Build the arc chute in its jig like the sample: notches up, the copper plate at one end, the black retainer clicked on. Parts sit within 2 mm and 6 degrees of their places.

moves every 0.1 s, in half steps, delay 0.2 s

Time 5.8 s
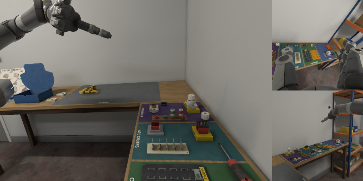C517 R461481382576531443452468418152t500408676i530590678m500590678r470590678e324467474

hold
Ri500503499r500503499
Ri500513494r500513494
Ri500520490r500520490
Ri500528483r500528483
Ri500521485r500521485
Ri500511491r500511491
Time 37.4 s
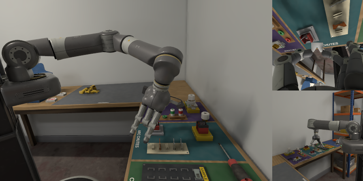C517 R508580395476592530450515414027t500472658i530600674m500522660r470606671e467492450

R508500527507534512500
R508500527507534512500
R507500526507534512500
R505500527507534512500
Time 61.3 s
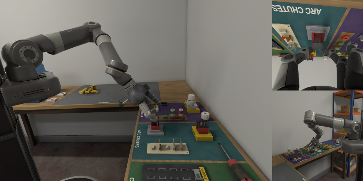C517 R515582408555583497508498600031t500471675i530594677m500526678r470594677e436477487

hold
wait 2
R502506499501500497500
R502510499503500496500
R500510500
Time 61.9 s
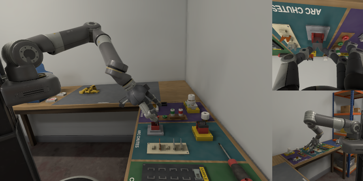C517 R515582408555583497508498600031t500471675i530594677m500526678r470594677e436477487

R499510498
R499510498
R500508500
R500506500
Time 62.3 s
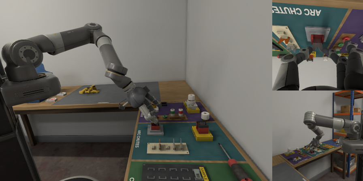C517 R515584408556583498508497600031t500471675i530594677m500526678r470594677e437478486

R500504500
hold
hold
hold
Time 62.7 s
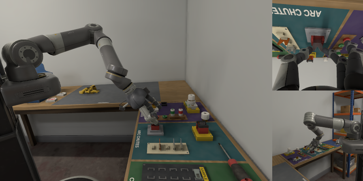C517 R515586408557582498508497600031t500471675i530594677m500526678r470594677e437479486

R500506500e498512505
R500512500
R500516500
R500514500t500505499m500491498
R500508500t500502499m500497499
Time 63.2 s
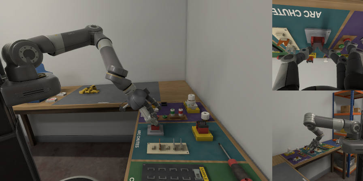C517 R515587408556583498508497600031t500471675i530594677m500526678r470594677e437481487

Rt500499500m500501500
Rt500498500m500502500
Rt500497500m500503500
hold
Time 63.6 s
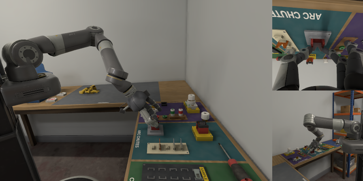C517 R515589408557582498508497600033t500470676i530594677m500527678r470594677e438483487

Ri500502499m500502500r500502499
Ri500515492r500515492
R499496498t500497500i500517491m500504500r500520488
R502476492t500496500i500516490m500505500r500520487
